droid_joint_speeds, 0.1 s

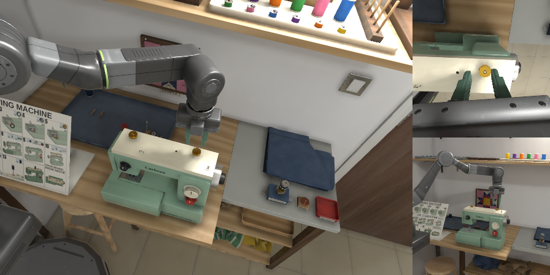R joints 50 48 48 0 84 123, 427 -532 323, 1 -1 -100, 13 -99 1, 34. Torso joints 525. Base. Camera -25 -602 892, 64 6 -77, 23 -96 12

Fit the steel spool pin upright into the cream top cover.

[-0.26, -0.27, 0.42, 0.22, -0.41, -0.07, 0.69, 0.000, 0.000, 0.000, 0.00]
